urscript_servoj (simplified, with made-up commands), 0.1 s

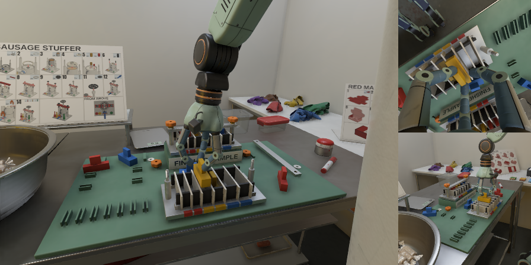R joints -10 6 127 10 38 -20, 347 97 983, 2 13 -99, 92 38 7, 30, tips 0 -25 146, 15 9 144, -22 13 146. Torso joints 275. Base. Camera -62 267 1225, 86 -36 -35, -38 -92 2
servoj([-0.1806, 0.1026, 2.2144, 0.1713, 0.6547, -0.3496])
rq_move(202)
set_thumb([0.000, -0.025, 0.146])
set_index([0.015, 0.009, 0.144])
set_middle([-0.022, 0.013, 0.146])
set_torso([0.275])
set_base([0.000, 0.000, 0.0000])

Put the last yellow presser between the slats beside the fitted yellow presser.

servoj([-0.1733, 0.1176, 2.2115, 0.1842, 0.6551, -0.3551])
rq_move(229)
set_thumb([0.000, -0.020, 0.144])
set_index([0.015, 0.009, 0.143])
set_middle([-0.017, 0.007, 0.144])
set_base([0.000, 0.000, 0.0001])
